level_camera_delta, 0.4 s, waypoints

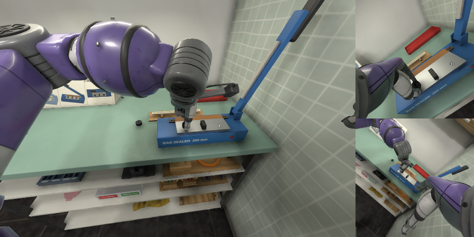R 217 77 47, 1 100 -1, -26 1 97, 96, tips 15 -12 123, 21 106 124, 4 106 125, -13 107 122. L 28 251 302, 1 100 -1, 5 -1 -100, 10, tips 15 -29 124, 15 -64 125, 7 -44 66, -10 -41 58. Base. Head 22 37. Camera 338, 0 61 80, 100 0 0

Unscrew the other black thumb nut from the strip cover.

R500500500500500500500t500500500 L500500500501439502499t500501500i500499500m500500500r500500501
